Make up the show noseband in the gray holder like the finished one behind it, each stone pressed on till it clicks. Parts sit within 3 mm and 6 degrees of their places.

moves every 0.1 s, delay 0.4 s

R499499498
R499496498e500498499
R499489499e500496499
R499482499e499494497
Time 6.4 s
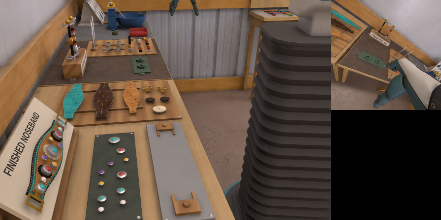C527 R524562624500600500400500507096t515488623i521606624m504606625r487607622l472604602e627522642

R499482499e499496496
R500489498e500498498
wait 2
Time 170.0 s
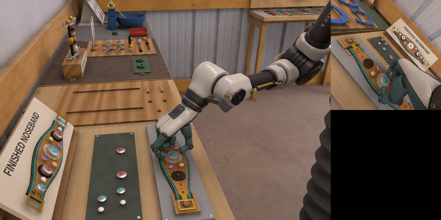C527 R506616414497600498410497457024t516519607i516574608m507543573r490540562l478539556e600570463

R449504478t501511497i502489497m500500498r500500499l501500498
R456506481t500499501i499503502m500500501r500500501l500500501
R466506485t500498501r500500501
R480505491
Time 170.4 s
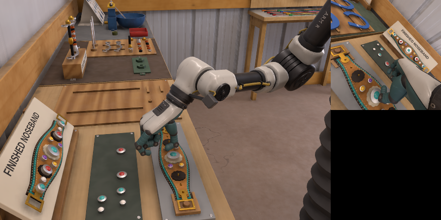C527 R494612409497600498410497457020t517522606i517571607m507544574r490540565l478539559e589572454

R491501496
hold
hold
hold
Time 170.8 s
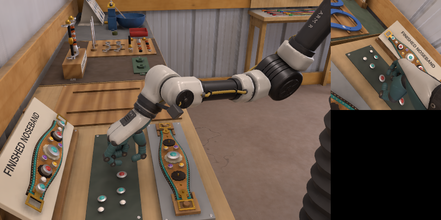C527 R476615402498600498410497457015t517526605i517568607m506544574r490540565l479539559e575571437

hold
hold
R502498500
hold
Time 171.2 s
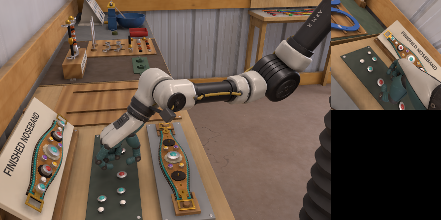C527 R473616401497600498410497457018t517524606i517570607m506544574r490540566l479539560e573570435

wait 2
R501506500
R502514500
R502517499
R502515500
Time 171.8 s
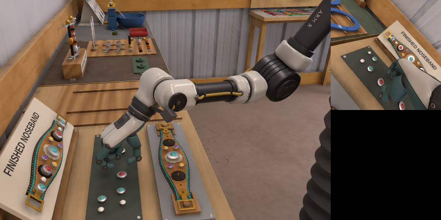C527 R474615401497600498410497457018t517524606i517570607m506544574r490540566l479539560e573570435

R501508500
hold
hold
Rt501505500i501494500
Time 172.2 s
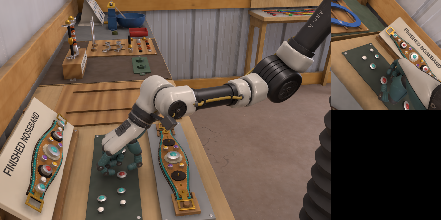C527 R474621401497600498410497457018t517524606i517570607m506544574r490540566l479539560e574571434

Rt500504501i500499500
Rt500503499i500497499m500500499r500500499l500500499
Rt500502500i500495500m500500501r500500501l500499500
Ri500496500
Rt500502501i500496501m500500501r500500501
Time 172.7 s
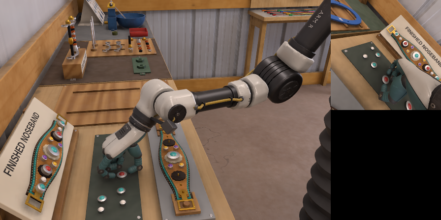C527 R474623401497600498410497457015t517526606i517568608m506544574r490540566l479539560e574571434

Rt500501500i500500501
Rt500501499i500497499m500500499r500500499l501501499
Rt501502499i501496498m500500497r500500497l501501498
Rt501504499i501495498l501500497
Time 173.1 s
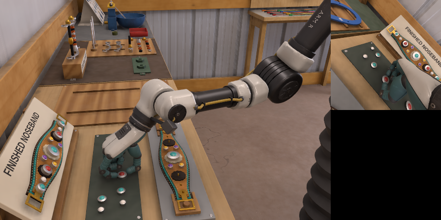C527 R474623401497600498410497457010t517528606i518564608m506544574r490540566l478539560e574571434

Ri501495498m500500497r500500497l500500497
Rt500505498i501494498m500500497r500500497
Rm500500497r500500497l500501498
Rt500506498i501492497m500500497r500500497l500501498
hold
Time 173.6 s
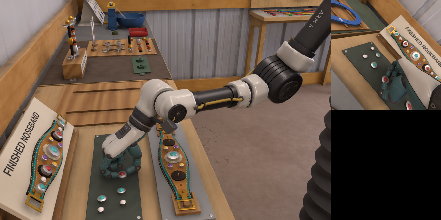C527 R474623401497600498410497457010t518529606i518564608m506544572r490540564l479539557e574571434

Rt501507497i502491496m500500497r500501498l500501498
R501494499
R501485499t501508497m500500497r500501498l500501498
R502475499
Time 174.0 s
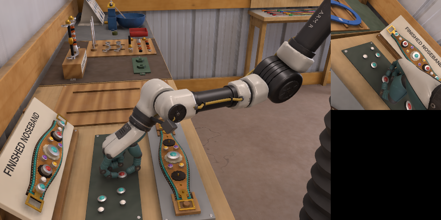C527 R474622401497600498410497457010t517529607i518564608m506544568r490540560l479540555e574571434

R505471499t500508496m500501498r500501498l500501498
R515476498
R530485496
R543493493m500501499r499501499
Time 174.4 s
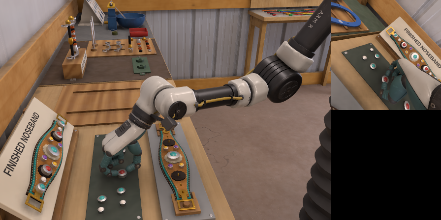C527 R474618401497600498410497457010t518529607i519563608m506544565r490541558l478541552e574571435

R549496492
R551498492
R551499492
R545499493
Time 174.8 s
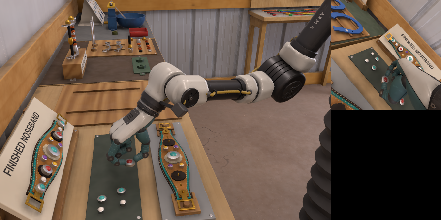C527 R481612400497600499410497457010t518529607i519564608m506545564r490542557l478542551e578572438

R535499494
R521499496
R509499498
R502499499
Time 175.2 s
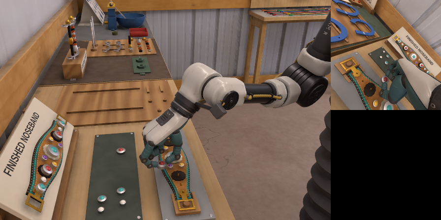C527 R501611397497600498410496457010t518529607i519564608m506546563r490542556l478542551e594577440

hold
hold
hold
hold
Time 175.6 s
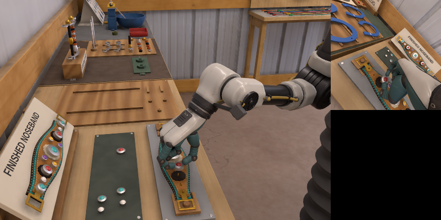C527 R509611396497600498410496457010t518529607i519564608m506546563r490542556l478542551e603579439

hold
R501499498
hold
hold
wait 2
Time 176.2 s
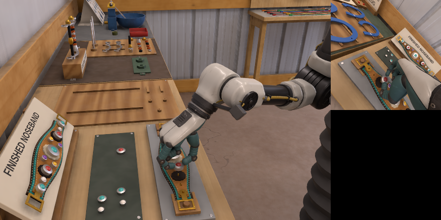C527 R509611396497600498410497457010t518529607i519564608m506546563r490542556l478542551e603579439

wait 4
R500506500
R500512500
R501514500
R501510499
R500505499
R500501499
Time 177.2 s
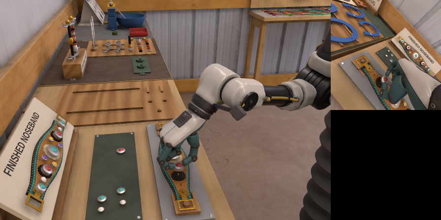C527 R509613396497600498410497457010t518529607i519564608m506546563r490542556l478542551e603579439

Rt502508497
hold
hold
R500504499t502514493i502486492m500499501l501499501
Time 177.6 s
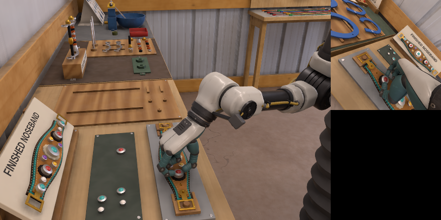C527 R509617396497600498410497457010t517529607i519564608m506546563r490542556l478542551e604579439

R501508499t502521489i503480487r500500501
R501511499t503523488i504478486r500501500
R501514499t502523488
R501515499m500500499l500501499
